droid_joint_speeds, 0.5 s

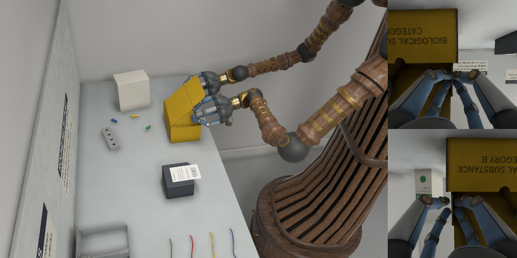R joints 89 31 -117 106 -15 -24 -1, 745 -181 140, 92 25 -29, 1 74 67, 22, tips 0 -23 179, 19 0 179, 0 19 179, -19 0 178. L joints 29 40 -109 98 -35 -94 51, 695 8 140, 93 24 -29, -38 65 -67, 4, tips 0 12 178, 12 0 178, 0 -12 178, -12 1 178. Torso joints 471. Base. Camera 695 1207 1100, 0 -76 -65, -100 -4 5

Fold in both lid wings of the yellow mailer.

[0.07, 0.04, -0.07, 0.07, 0.01, -0.04, 0.01, 0.80, 0.000, -0.009, 0.000, 0.016, 0.000, 0.000, 0.000, 0.016, 0.000, -0.001, 0.000, 0.002, 0.00, 0.00, 0.00, 0.00, 0.00, 0.00, 0.00, 1.00, 0.000, 0.000, 0.000, 0.000, 0.000, 0.000, 0.000, 0.000, 0.000, 0.000, 0.000, 0.000, 0.000, 0.000, 0.000, 0.000]
